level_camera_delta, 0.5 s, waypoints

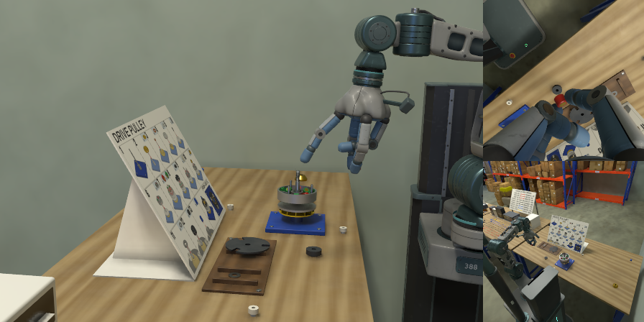R 234 242 1142, -11 99 0, -99 -11 1, 53, tips 0 29 121, 15 0 159, 0 100 154, -15 0 159. Base. Camera 473, 0 21 98, 100 -1 0

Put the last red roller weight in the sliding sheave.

R435515600538434517499t500500500i494500497m500500500r506500498 B500500500
